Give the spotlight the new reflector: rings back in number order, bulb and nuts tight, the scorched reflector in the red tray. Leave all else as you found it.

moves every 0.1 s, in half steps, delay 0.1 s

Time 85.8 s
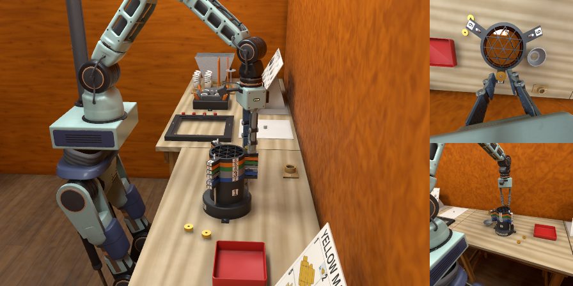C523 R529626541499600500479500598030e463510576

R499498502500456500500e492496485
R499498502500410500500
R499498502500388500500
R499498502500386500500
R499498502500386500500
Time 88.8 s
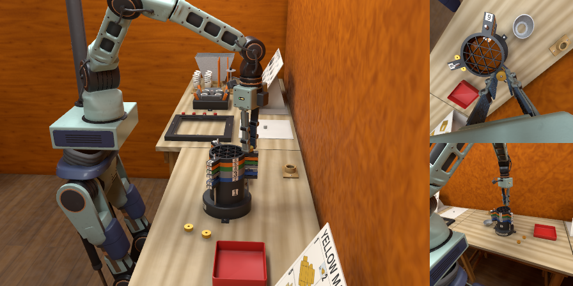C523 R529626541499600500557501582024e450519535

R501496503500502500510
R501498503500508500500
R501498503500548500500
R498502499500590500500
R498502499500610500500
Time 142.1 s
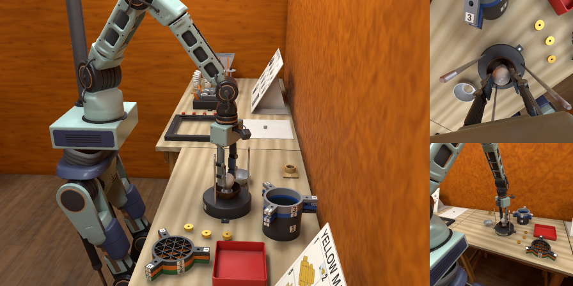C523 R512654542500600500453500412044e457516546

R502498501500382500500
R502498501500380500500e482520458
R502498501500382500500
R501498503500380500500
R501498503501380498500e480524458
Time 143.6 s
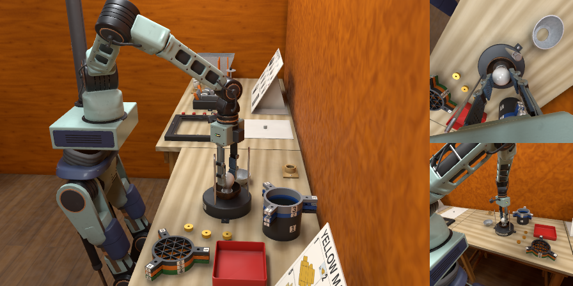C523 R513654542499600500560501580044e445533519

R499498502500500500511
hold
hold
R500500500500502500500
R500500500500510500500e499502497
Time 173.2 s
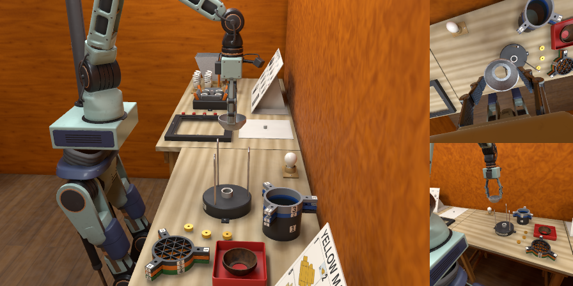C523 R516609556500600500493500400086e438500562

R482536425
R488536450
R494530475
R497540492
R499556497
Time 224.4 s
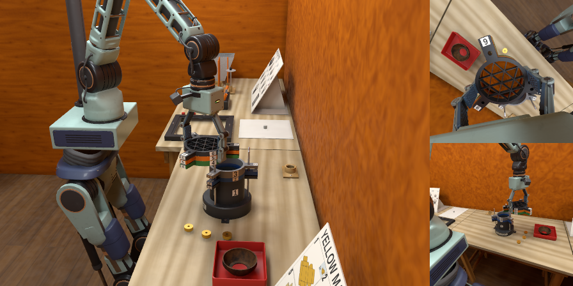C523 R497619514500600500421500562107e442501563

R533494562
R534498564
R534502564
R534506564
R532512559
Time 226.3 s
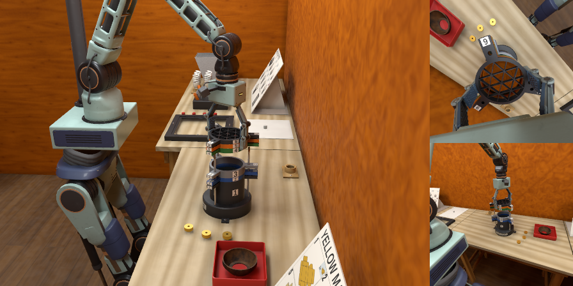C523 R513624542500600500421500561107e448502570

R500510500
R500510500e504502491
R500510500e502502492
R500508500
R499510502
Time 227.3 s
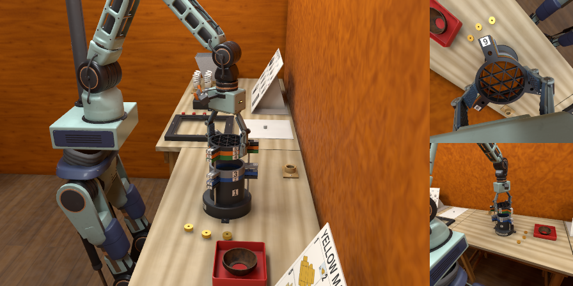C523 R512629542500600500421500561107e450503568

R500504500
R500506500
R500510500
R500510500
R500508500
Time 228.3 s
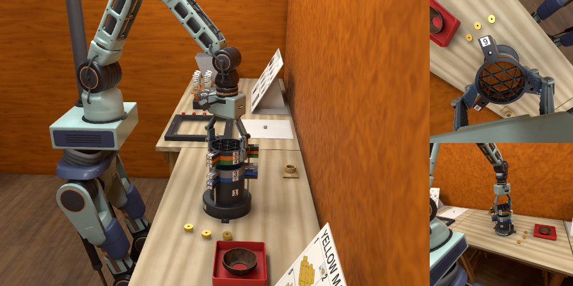C523 R513633542500600500421500561107e452504568

R500510500
R500508500
R500506500
R500506500
R500504500
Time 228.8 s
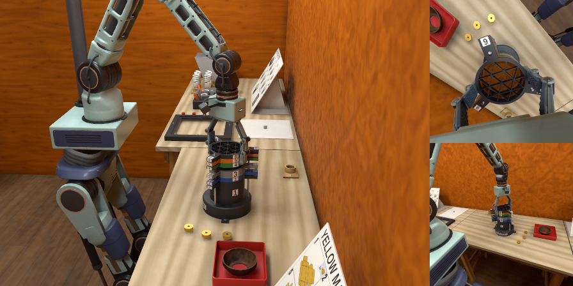C523 R513635542500600500421500561107e453505567

R500504500
hold
hold
hold
R500504500500498500500
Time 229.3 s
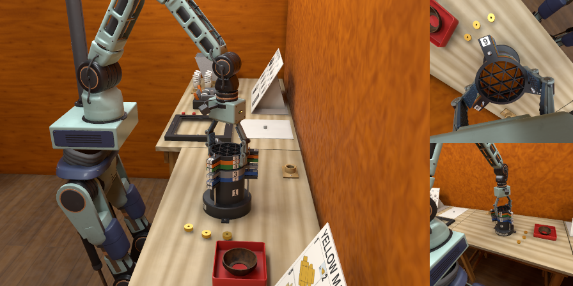C523 R513636542500600500421500561107e454506567

R498508499
R498510499
R500508500
hold
hold
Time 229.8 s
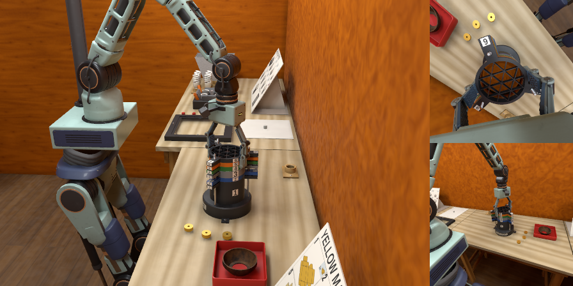C523 R512638542500600500421500561107e455506566

R500504500500500500531
hold
hold
hold
hold
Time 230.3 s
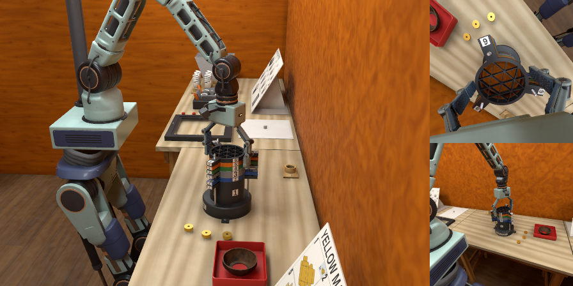C523 R512639542500600500421500561138e455506566

hold
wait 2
R500488500
R500472500
R500452500
R498440499499498502500
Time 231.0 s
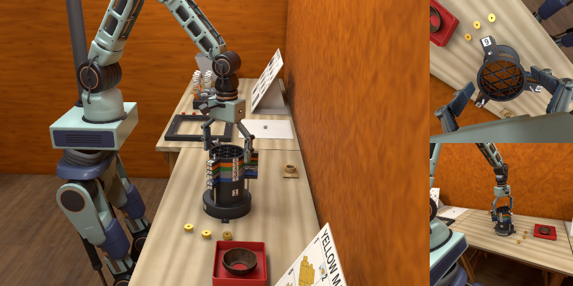C523 R512634542500600500421500561138e454505567

R491436491499490502500
R482442481500480500500
R471448467500458500500
R461456455500434500460
R454466448500420500460
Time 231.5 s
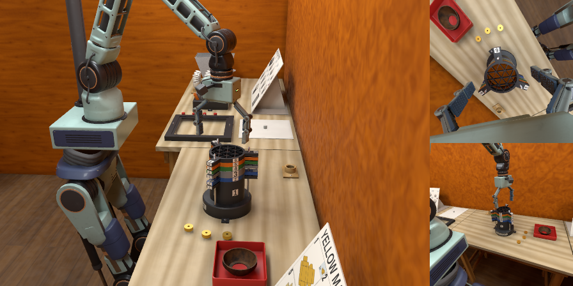C523 R508619536500600499408500540138e444500570

R451476444499418502460
R451490444499418502460
R449504443501418503460
R449522443500416500460
R456538448500418500460e491508463
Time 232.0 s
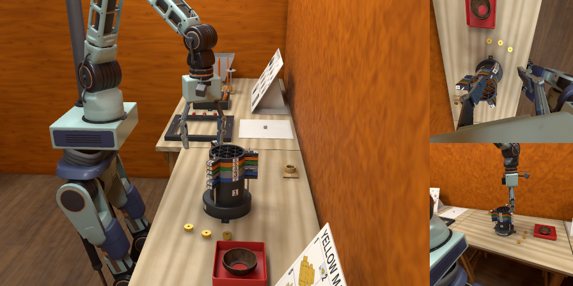C523 R494615521500600500407500464079e435498566

R463554456499416502472e498514453
R470564464499416502500
R479570475500416500500
R482574481498416499500
R486578487498416499500
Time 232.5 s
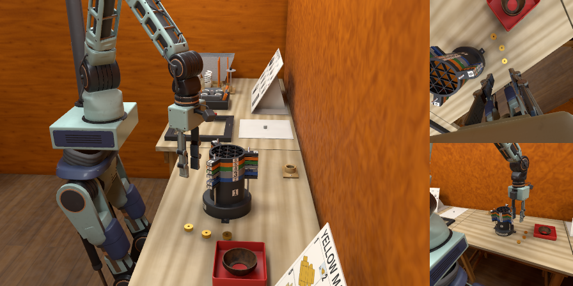C523 R485632511500600501460501409044e435502554

R492578489500420500500
R494586493500428500500
R497592496498444499500
R498590499498470499500
R499580502
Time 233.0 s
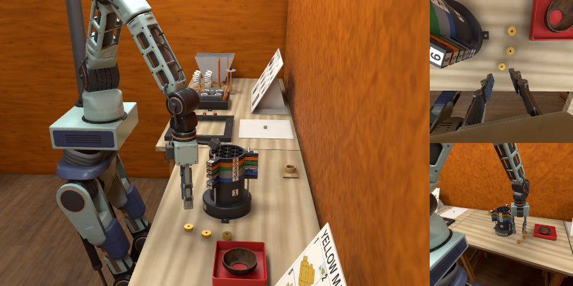C523 R483655510500600501522501402044e440512538

R500558500
R500534500
R500514500
R500504500500500500500
R500500500
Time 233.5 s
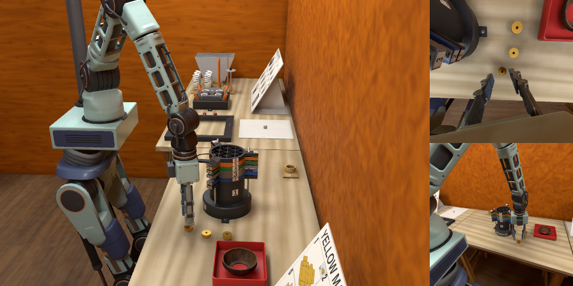C523 R483667509500600500523500403044e447520532

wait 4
R501506498
R501514498
R502526496
R502532496
R501528498
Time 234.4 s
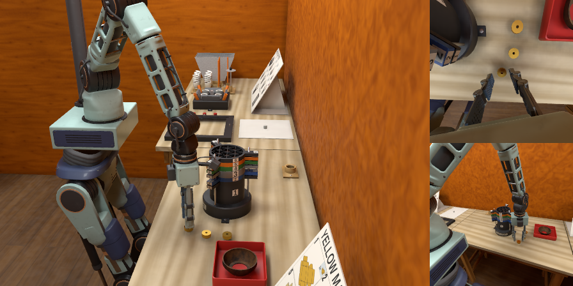C523 R483670509500600500523500403044e448522531

R500518500
hold
R500502500
hold
R500500500500500500471
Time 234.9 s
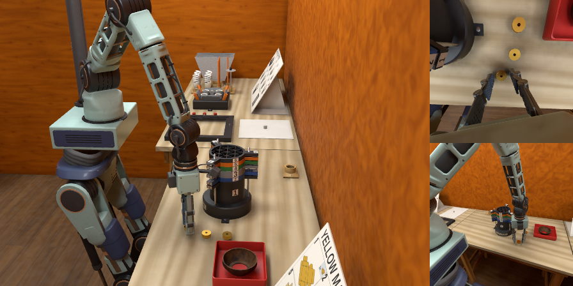C523 R484674509500600500523500403044e450525529

hold
hold
hold
hold
hold
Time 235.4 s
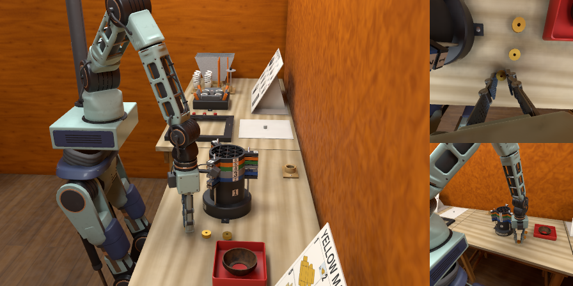C523 R484674509500600500523500403024e450525529

hold
hold
R500490500
R500474500500498500500
R500450500500484500500
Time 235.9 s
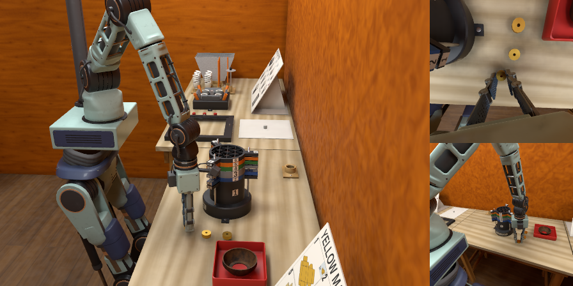C523 R484673509500600500524500403024e450524530

R500430500500466500500
R503416504500444500500
R505410504500426500500
R506408505499418502500
R507410508501418503500
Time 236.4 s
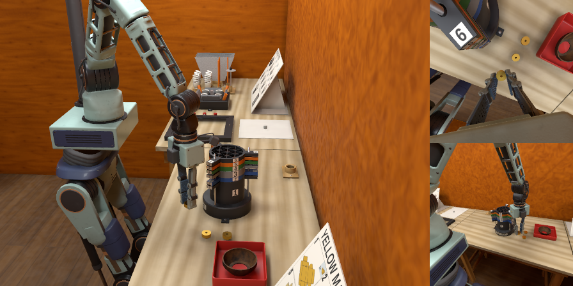C523 R484652510500600500565500424024e438514535

R510412511502418501500
R514414513502416501500e452476517
R520414518500416500500
R525418523502418501500
R529424531502418501500
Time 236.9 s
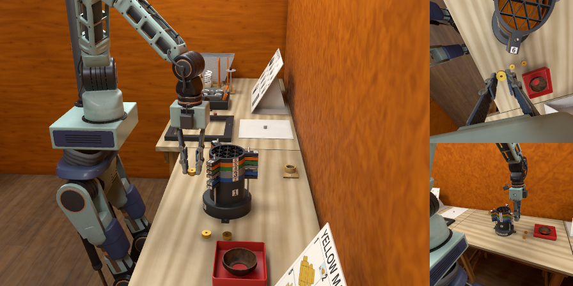C523 R488628513499600500600501491024e425505542

R536430537502418501500
R543448544502422501500
R550468550500428500500
R547498546501442498500
R540522538501460498500
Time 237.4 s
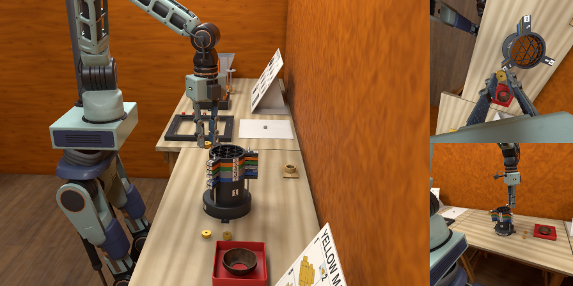C523 R499614525499600499581501559024e424503545

R523532522501480498500
R509528509500492500500
R501516503
hold
hold
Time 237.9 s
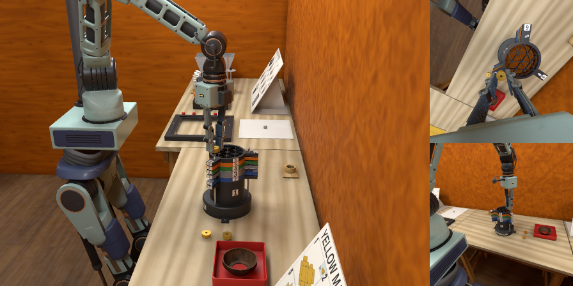C523 R504620529499600500571501570024e429507540

hold
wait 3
R500504500
R498510499
R498514499
R500512500501500498500
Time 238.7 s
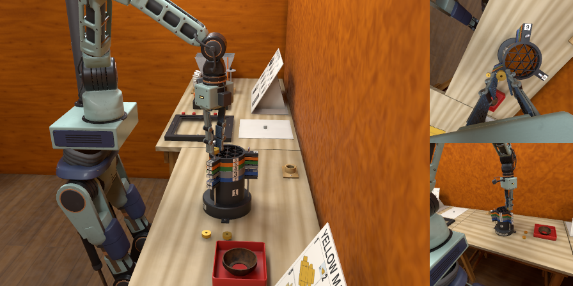C523 R503622529499600500572501570024e429507540

R500508500
hold
hold
hold
R500504500
R500508500
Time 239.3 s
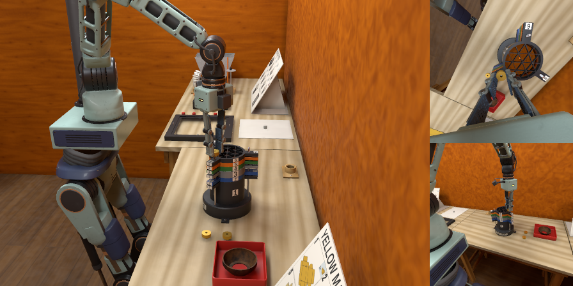C523 R503623529500600500572500570024e429508539

R500512500
R500510500499508502500
R500506500500546500500
R500506500500588500500e512490521
R500506500500610500500
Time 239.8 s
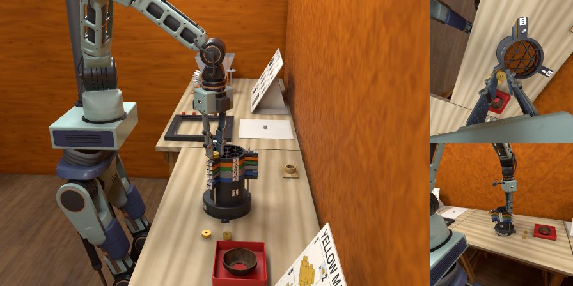C523 R503625529500600500585500552024e430508540

R500506500500614500500
R500506500500612500500
R500506500500612500500
R500506500500616500500
R500506500500616500500
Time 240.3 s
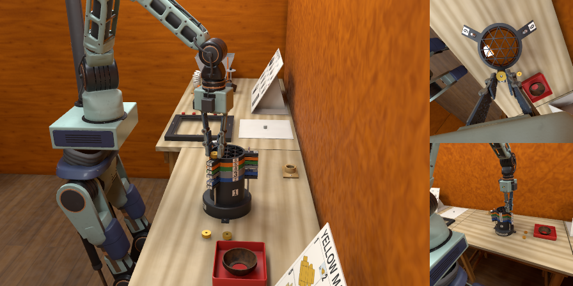C523 R503625529500600500588500452024e434504548

R500506500500614500500
R500506500500612500500
R500506500500614500500e511498514
R500506500500612500500
R500506500501612498500
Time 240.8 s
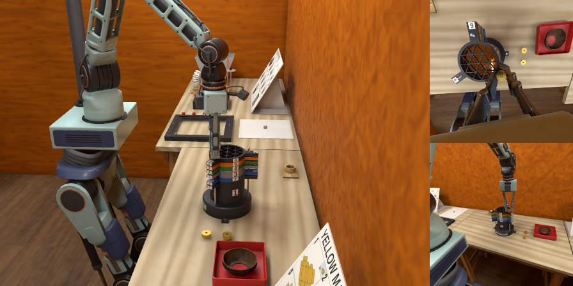C523 R503625529499600500503500400024e438502555

R500506500500616500500
R500506500500612500500
R500506500500612500500
R500506500500614500500
R500506500500616500500
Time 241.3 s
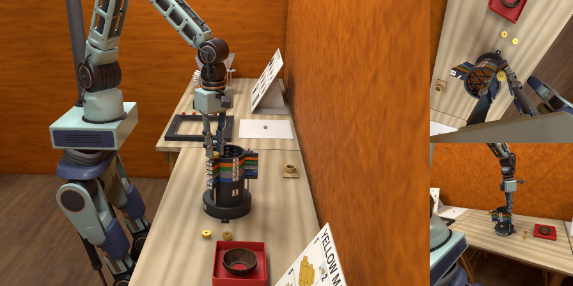C523 R503625529500600500415499447024e441501560

R500506500500616500500
R500506500500614500500
R500506500500614500500
R500506500500612500500e509502509
R500506500500614500500
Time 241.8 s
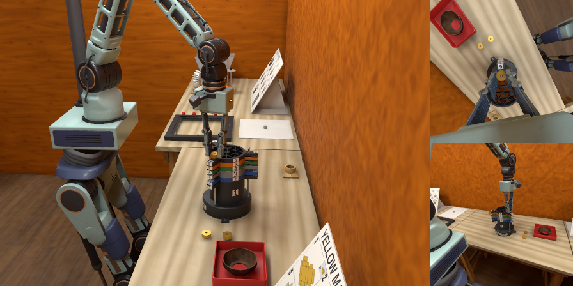C523 R503625529499600500412499547024e444501565

R500506500500616500500
R500506500500614500500
R500506500500614500500
R500506500500614500500
R500506500500608500500
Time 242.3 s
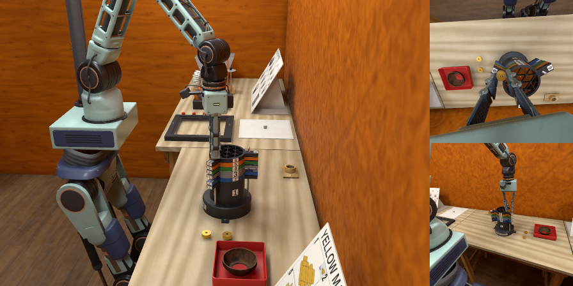C523 R503625528499600500497500600024e447501569

R500506500500570500500
hold
hold
hold
R500504500500502500510
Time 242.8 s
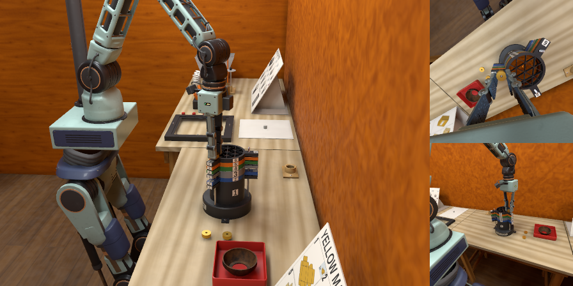C523 R503625528500600500537500593024e448502572

R500504500500494500500
R500502500500454500500
R500498500500410500500
R500498500500390500500e485496480
R500500500500386500500
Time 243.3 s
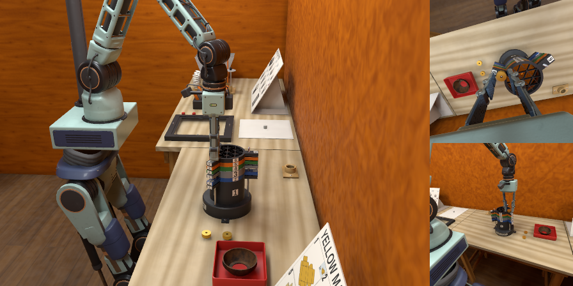C523 R503625528499600500493500600034e448502570

R500500500500388500500
R502500501500388500500
R500500500501388498500
R500500500501386498500
R500500500500388500500
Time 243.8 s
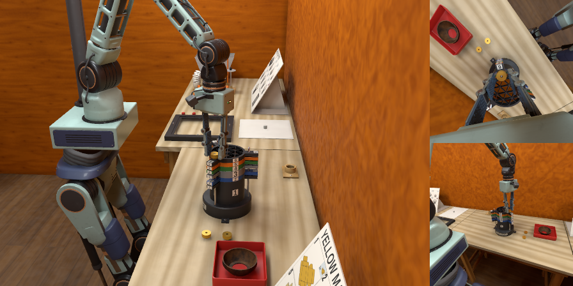C523 R503625528500600500410500544034e445501566

R500500500499386502500
R500500500500386500500e487502476
R500500500500388500500
R498500499500386500500
R500500500500386500500
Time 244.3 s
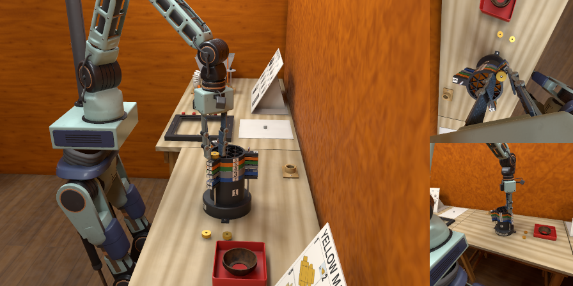C523 R503625528500600500418500443034e441501561

R500500500500386500500
R500500500500386500500
R500500500500388500500
R500500500500386500500e487506472
R501500498500388500500
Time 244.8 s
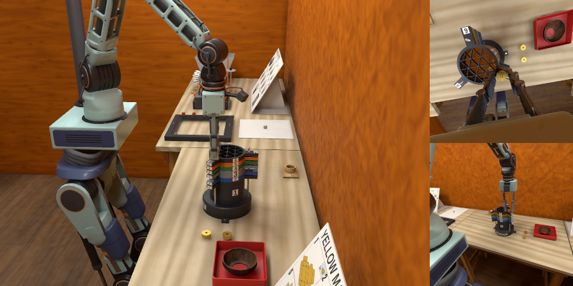C523 R503625529500600500510500401034e439502556

R501500498500390500500
R500500500499386502500
R499500502499386502500
R500500500500386500500
R500500500500388500500e482512467
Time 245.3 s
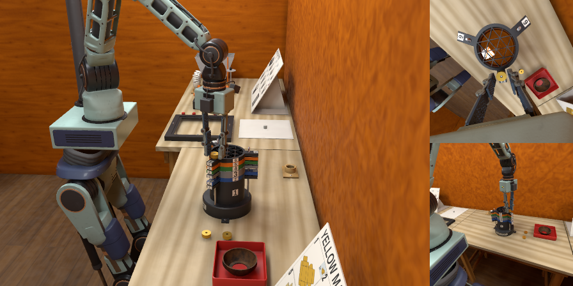C523 R503625529499600500591501459034e435504549

R500502500500388500500
R500502500500394500480
R500500500500436500500
R500502500500484500500
R500502500500544500500
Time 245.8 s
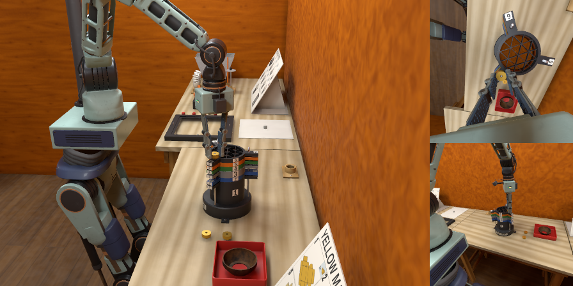C523 R503625528499600500592501539025e432507542

R500502500500590500500
R500502500500610500500
R502502501500612500500
R502502501500614500500
R502502501501614498500
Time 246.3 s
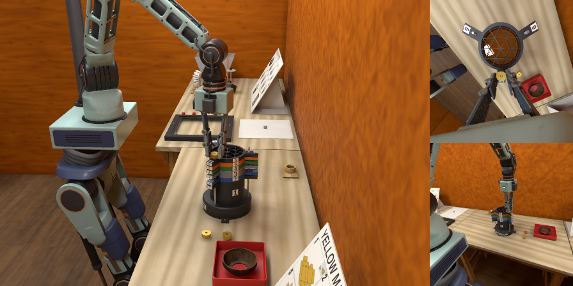C523 R503625528499600500590501456024e435504548

R502502501500614500500
R502502501500612500500e511496518
R502502501500612500500
R502502501500614500500
R503502499500612500500
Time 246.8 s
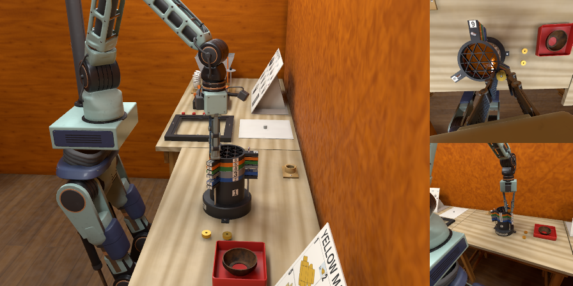C523 R503625529499600500504500400024e438503555

R503502499500612500500
R503502499500614500500
R503502499500612500500
R503502499498614499500
R503502499498614499500e508500515
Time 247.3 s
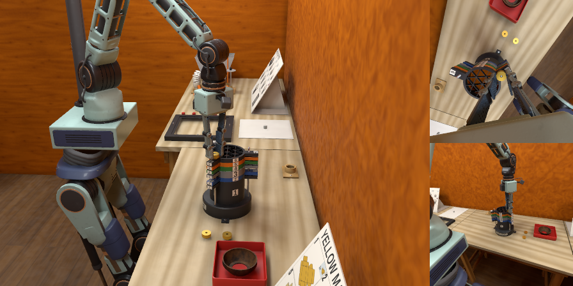C523 R503625529500600500415500447024e442502560

R503502499500612500500
R501502498500612500500
R501502498500614500500
R501502498500614500500
R501502498500612500500
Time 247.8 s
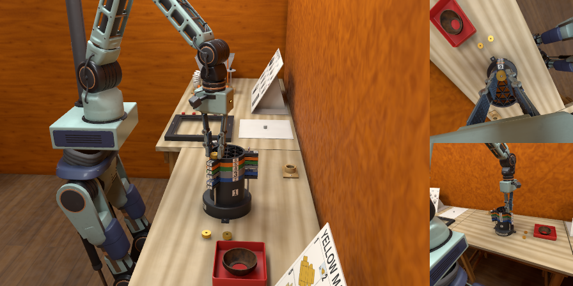C523 R503625529500600500412500547024e444501565

R500502500500614500500
R500502500500614500500
R500502500500614500500
R500502500500612500500e510502511
R500502500500606500500
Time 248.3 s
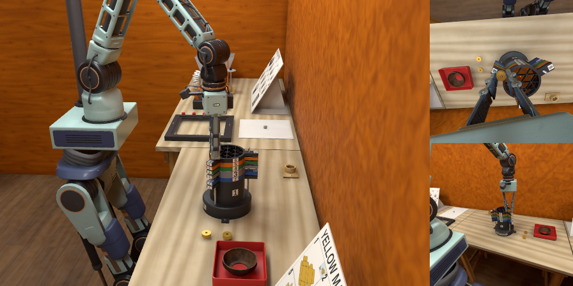C523 R503625528500600500499500600024e447502570

R500502500500566500500
hold
hold
R500502500500500500500
hold
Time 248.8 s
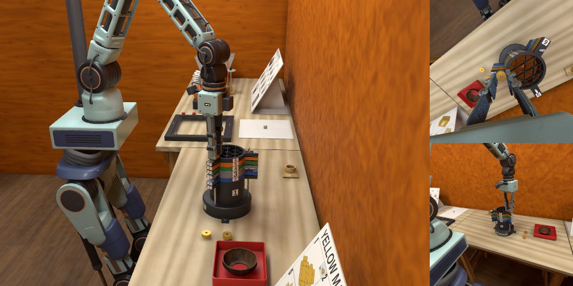C523 R503625528500600500538500593024e449502572

hold
R500500500500498500510
R500500500500490500500
R500500500500452500500
R500500500500410500500
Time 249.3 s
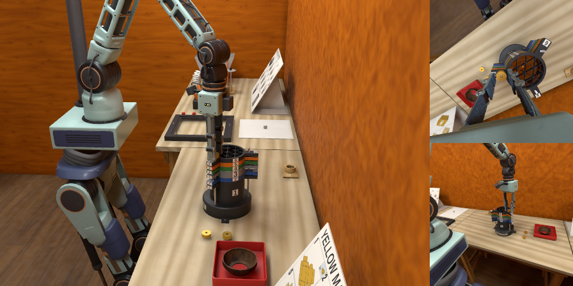C523 R503625528499600500532500595034e449502572

R500498500500390500500
R500498500500388500500
R500500500500386500500
R500502500500388500500e489500477
R500500500500390500500
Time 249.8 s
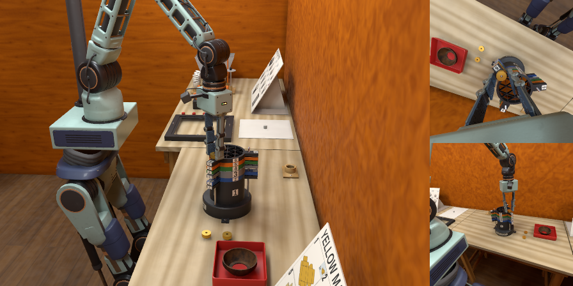C523 R503625528500600500435500576034e446501568

R500500500500388500500
R499500502500386500500
R500500500500386500500
R500500500500386500500
R500500500500386500500
